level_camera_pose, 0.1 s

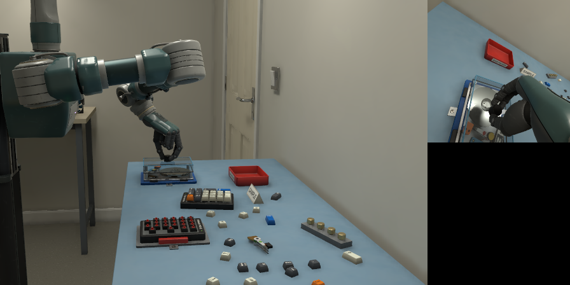R -140 322 1389, 0 100 0, 98 0 -19, 14, tips 16 32 124, 24 61 126, 6 61 125, -10 43 56, -22 42 51. Base. Camera 1246, 0 20 98, 100 -1 0
R465581597500600500598500481014t500500500i500500500m500500500r500500500l500500500 B500500500

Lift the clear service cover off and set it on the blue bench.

R465577598500600500598500481000t502516495i498491497m500493497l501499501
